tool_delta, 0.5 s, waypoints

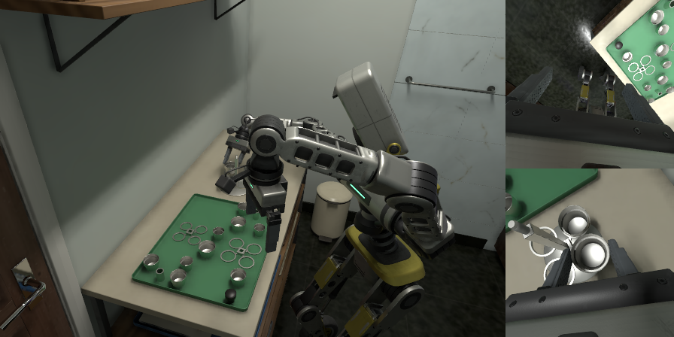R -62 780 1318, -34 79 -52, -83 0 55, 56. L 37 467 540, 0 100 0, -33 0 95, 110. Base. Camera 869, 2 52 86, 100 -5 0

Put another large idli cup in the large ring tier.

R483500522500500500491 L500500500 B500500500
